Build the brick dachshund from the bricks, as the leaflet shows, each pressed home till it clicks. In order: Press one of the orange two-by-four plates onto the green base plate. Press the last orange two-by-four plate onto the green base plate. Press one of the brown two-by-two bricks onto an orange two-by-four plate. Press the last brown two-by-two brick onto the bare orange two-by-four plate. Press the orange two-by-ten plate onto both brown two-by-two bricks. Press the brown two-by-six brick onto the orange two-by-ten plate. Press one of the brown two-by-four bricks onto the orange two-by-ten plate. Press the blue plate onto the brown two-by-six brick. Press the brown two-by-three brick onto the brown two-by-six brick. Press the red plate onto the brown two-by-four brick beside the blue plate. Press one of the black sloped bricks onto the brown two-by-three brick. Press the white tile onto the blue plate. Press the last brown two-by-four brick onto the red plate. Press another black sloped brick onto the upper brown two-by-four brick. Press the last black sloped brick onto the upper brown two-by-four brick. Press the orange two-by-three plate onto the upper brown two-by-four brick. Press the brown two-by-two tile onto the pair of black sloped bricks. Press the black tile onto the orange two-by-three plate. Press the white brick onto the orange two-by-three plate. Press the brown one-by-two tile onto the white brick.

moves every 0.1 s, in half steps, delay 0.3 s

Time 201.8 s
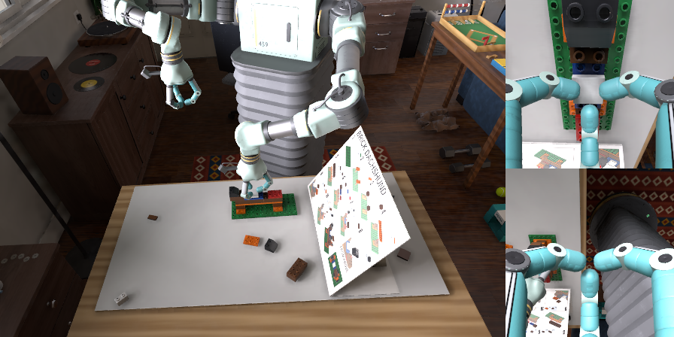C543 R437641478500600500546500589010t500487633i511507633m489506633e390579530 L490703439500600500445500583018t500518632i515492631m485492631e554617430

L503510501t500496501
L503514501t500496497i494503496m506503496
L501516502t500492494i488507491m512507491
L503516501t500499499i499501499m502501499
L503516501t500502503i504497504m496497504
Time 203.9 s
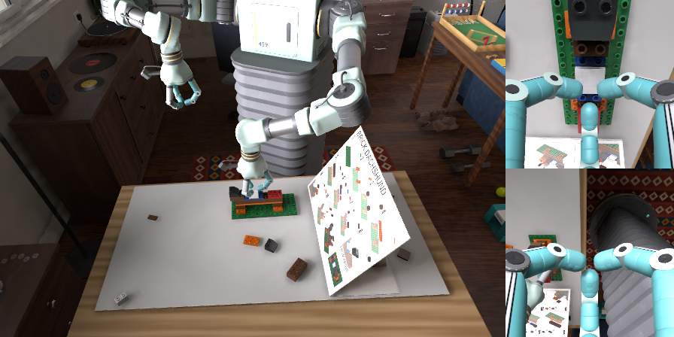C543 R437641478500600500546500589010t500487633i511507633m489506633e390579530 L491699438500600500445500583015t500515635i513493634m486492634e556613428

hold
hold
hold
L511492489500474500500t500504500i504498500m497498500
L518484475500448500500t500513500i511493500m489494500
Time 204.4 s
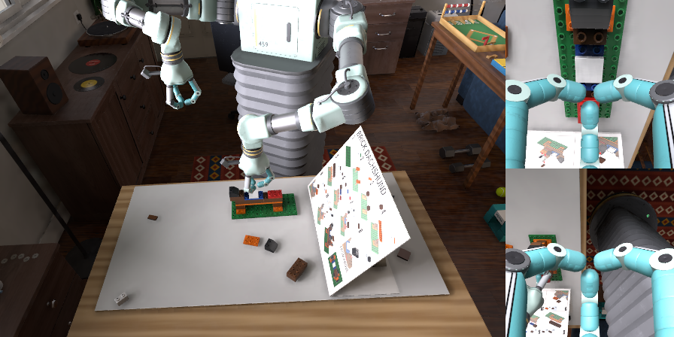C543 R437641478500600500546500589010t500487633i511507633m489506633e390579530 L492697438500600500444500583010t500513632i512494633m488493633e556613428

L526484459500424500500t500519501i518490502m482490502
L529492455500414500500t500518507i522487512m478487512
L529502455500410500500t500517513i515491512
L528506458500408500500t500511510i509495508
L525506461500408500500
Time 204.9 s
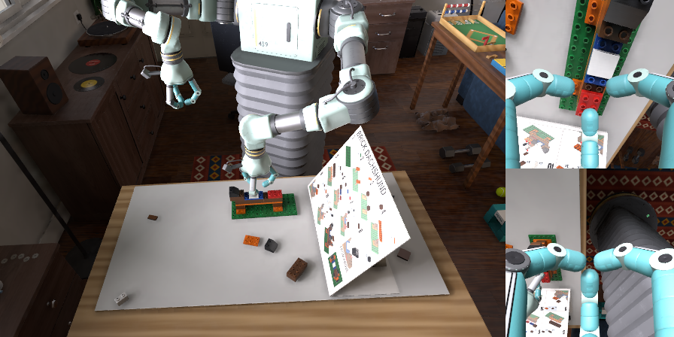C543 R437641478500600500546500589010t500487633i511507633m489506633e390579530 L495695433500600500419500559048t500532635i528484637m472484638e561613428

L523506462499408498500t500502501
L522506465499410498500t500501500
L522508465500410500500
L523508466498410501500
L523508466498408501500
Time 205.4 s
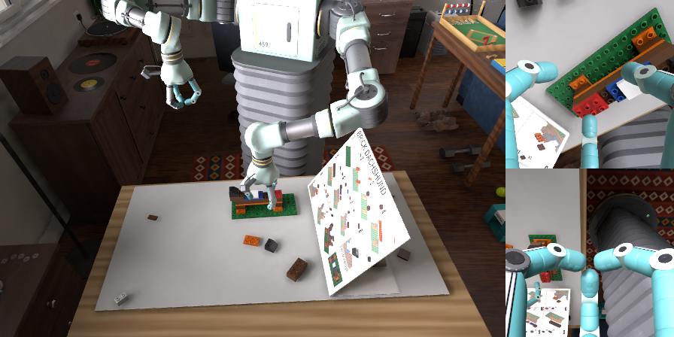C543 R437641478500600500546500589010t500487633i511507633m489506633e390579530 L499696424500600500400500497070t500543646i537479645m463478645e567617428

L519508468500408500500
L519508468500408500500
L520508470500410500500
L520508470500410500500
L520508470500410500500
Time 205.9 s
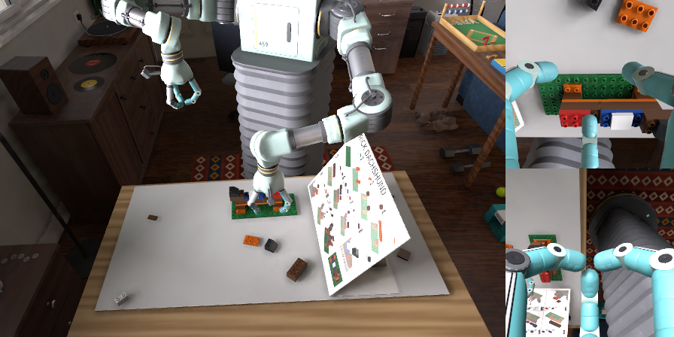C543 R437641478500600500546500589010t500487633i511507633m489506633e390579530 L503697417500600500423500436070t500543646i537479645m463478645e571621429

L520508470500408500500
L520508470499408498500e501524508
L520508470499408498500
L518508471500410500500
L518506471498410501500
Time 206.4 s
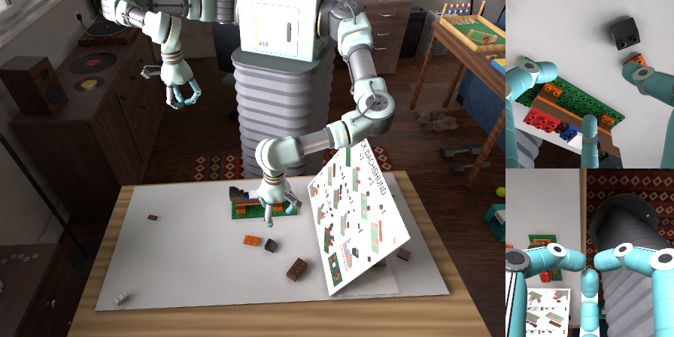C543 R437640478500600500546500589010t500487633i511507633m489506633e390579530 L507699409500600500485501401070t500543646i537479645m463478645e573625431

L518506471498410501500
L520506470500408500500
L520508470500408500500
L520508470500408500500
L519508468500410500500
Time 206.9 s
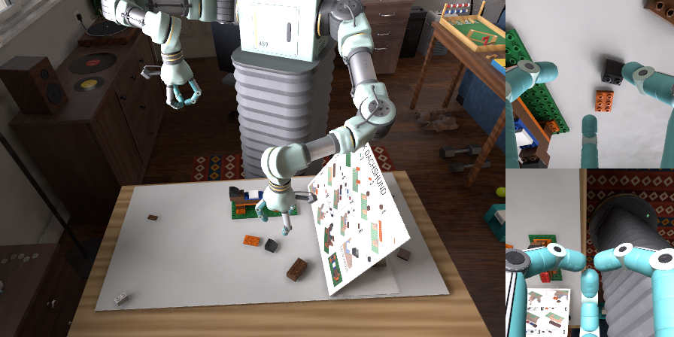C543 R437641478500600500546500589010t500487633i511507633m489506633e390579530 L511700403500600501548500412070t500543646i537479645m463478645e574630432

L519508468500410500500
L521508467500410500500
L519508468499410498500e485502500
L521508467499408498500e487500501
L520508465499408498500e482498499
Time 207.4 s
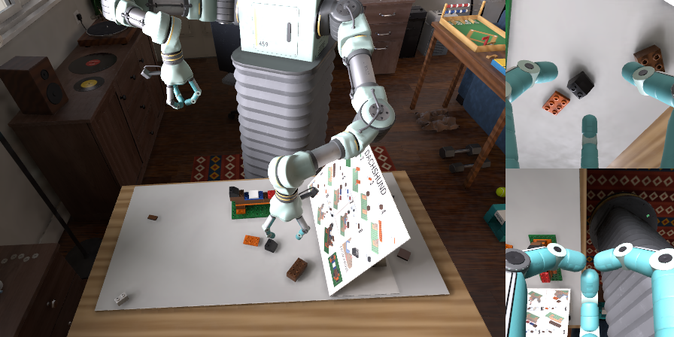C543 R437641478500600500546500589010t500487633i511507633m489506633e390579530 L515701395500600501592501460070t500543646i537479645m463478645e574633434

L524508464498408501500e488494497
L524510464498410501500e483494496
L525510461498410501500
L524514459500410500500
L526520459500408500500
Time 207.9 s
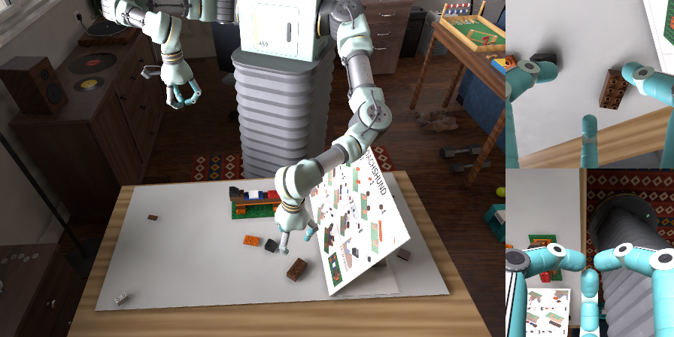C543 R437640478500600500546500589010t500487633i511507633m489506633e390579530 L519703388500600500597500525070t500543646i537479645m463478645e572633434

L526526459500412500500
L520530470500434500500
L513534484500458500500
L505526496
hold
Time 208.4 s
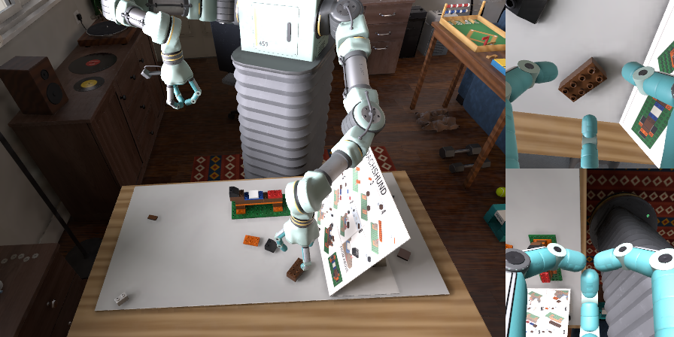C543 R437641478500600500546500589010t500487633i511507633m489506633e390579530 L523708379500600501566500575070t500543646i537479645m463478645e566635434

hold
L502500504
hold
hold
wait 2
L500500504
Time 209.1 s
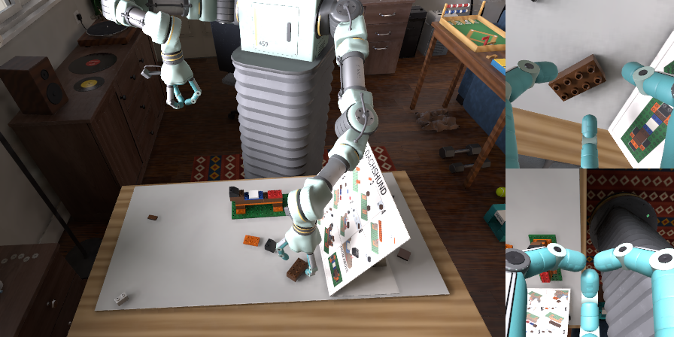C543 R437641478500600500546500589010t500487633i511507633m489506633e390579530 L524710379500600501563500578070t500543646i537479645m463478645e564636435

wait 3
L500514504498498501500
L500528504
L499538507
L500536504
L502528504499500498500
L502520504
hold
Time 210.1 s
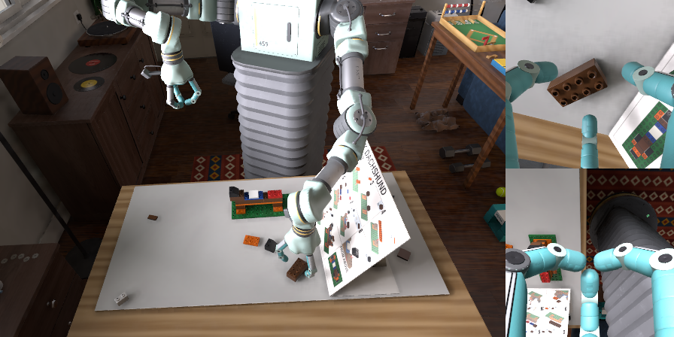C543 R437641478500600500546500589010t500487633i511507633m489506633e390579530 L523715379500600500562500578070t500543646i537479645m463478645e562638436

hold
hold
hold
Li494503503m506504503
hold
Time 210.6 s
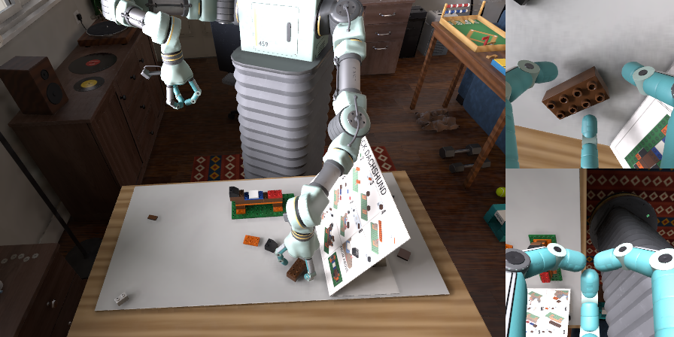C543 R437641478500600500546500589010t500487633i511507633m489506633e390579530 L523718379500600500562500578070t500543646i537479645m463478645e560639437

Li494503503m506504503
Li494503502m506504502
Li493504502m507504502
Li491505501m508504501
Li490506499m509505500
Li489507498m511506499
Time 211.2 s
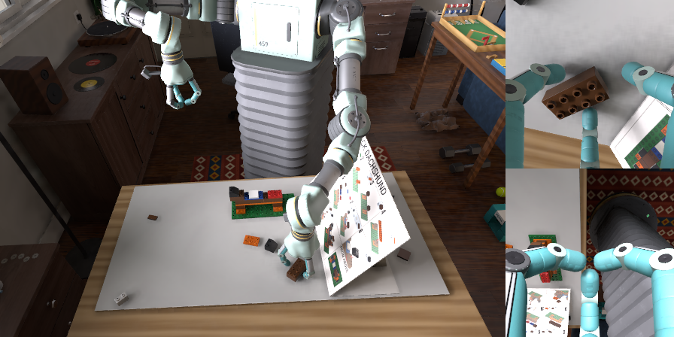C543 R437641478500600500546500589010t500487633i511507633m489506633e390579530 L523718379500600500562500578055t500543646i528484650m472484650e560639437

Li489507497m511506498
Li487506497m512506497
Li487503496m512504496
hold
Li488500497
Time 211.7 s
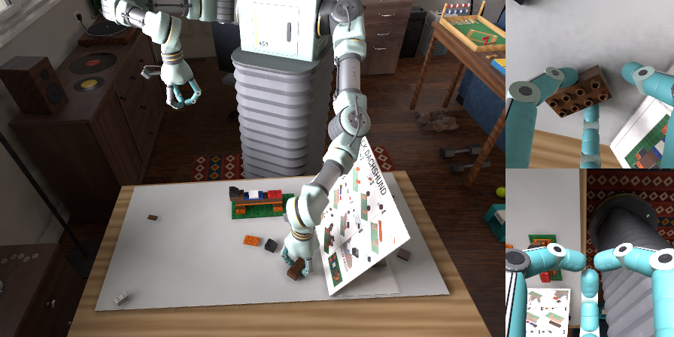C543 R437641478500600500546500589010t500487633i511507633m489506633e390579530 L523718379500600500562500578043t500543646i521492650m478491650e560639437

hold
L500488504500502500500m512501497
L499466509500504500500
L496446526500510500500
L490440554500520500500
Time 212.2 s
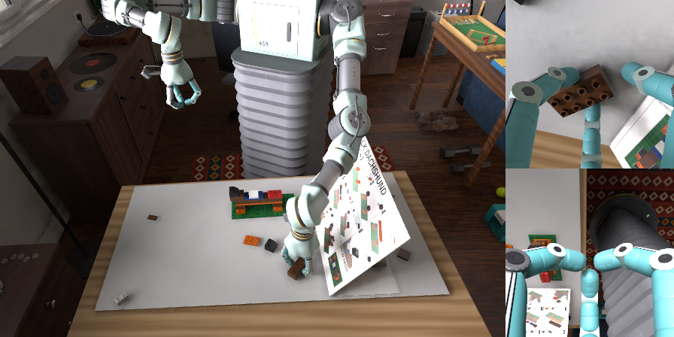C543 R437641478500600500546500589010t500487633i511507633m489506633e390579530 L523717379500600500562500578044t500543646i521491650m478491650e560639437

L485444587501532502500
L479452615501544502500
L476456632501554502500
L472462644500562500500
L470462645502566499500
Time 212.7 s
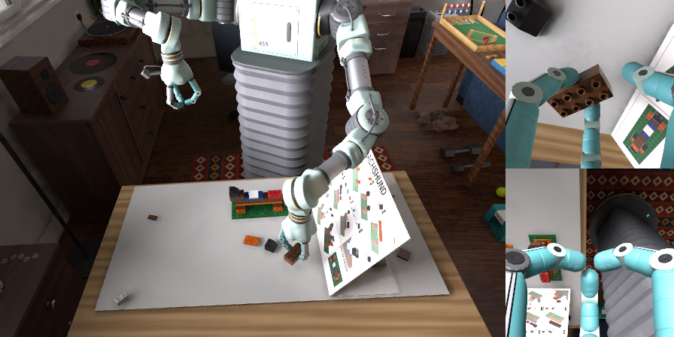C543 R437641478500600500546500589010t500487633i511507633m489506633e390579530 L521706390500600499574501568044t500543646i521491650m478491651e575637436

L470464645502564499500
L472466638502560499500
L473470626502552499500
L476476612502544499500
L480486596503534501500
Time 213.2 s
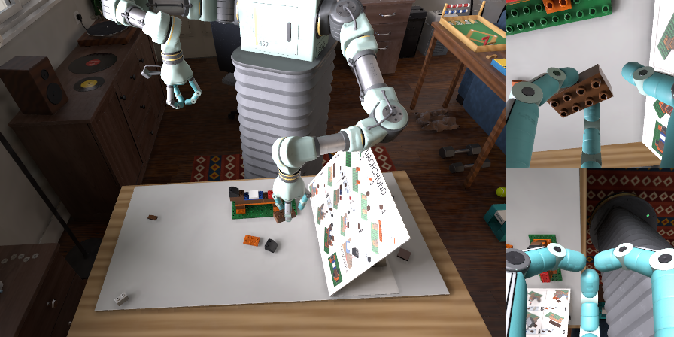C543 R437641478500600500546500589010t500487633i511507633m489506633e390579530 L516698419500600499596500529044t500543646i521491650m478491651e585636436

L484498576503524501500
L491514550500514500500
L496522528500508500500
L500520511
hold
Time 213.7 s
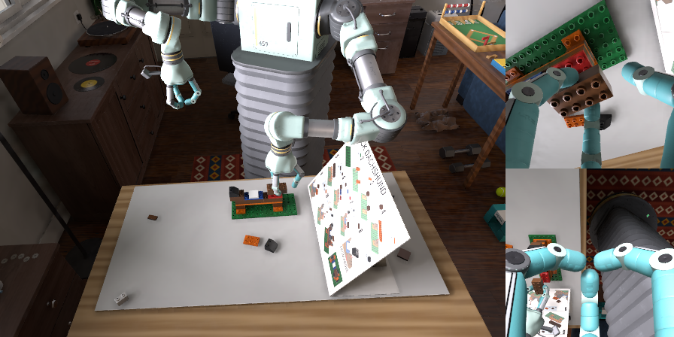C543 R437641478500600500546500589010t500487633i511507633m489506633e390579530 L512696439500600499600500505044t500543646i521491650m478491651e583636436

L501504502
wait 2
L504506500
L509510501497498499500
L509514501
L505514502
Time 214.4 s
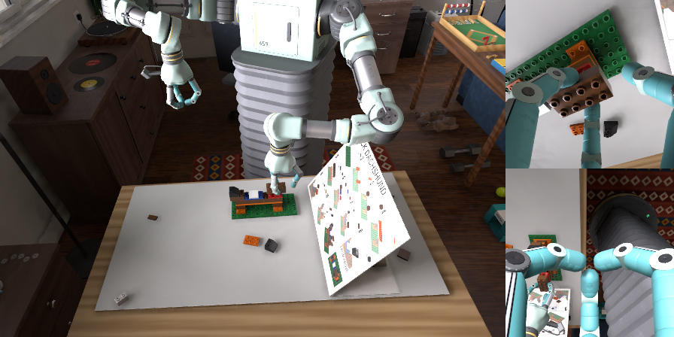C543 R437641478500600500546500589010t500487633i511507633m489506633e390579530 L512698440500600500600500504044t500543646i521491650m478491651e582638437

L503512501
L500510500
hold
L500506500
L502504504
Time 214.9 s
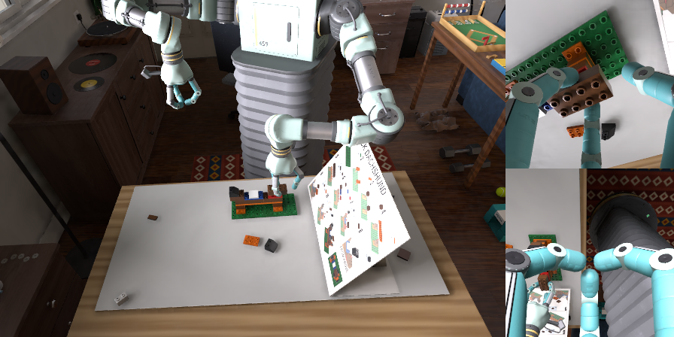C543 R437641478500600500546500589010t500487633i511507633m489506633e390579530 L513700439500600499600500505044t500543646i521491650m478491651e583639438

hold
L502508504
L503512501
hold
hold
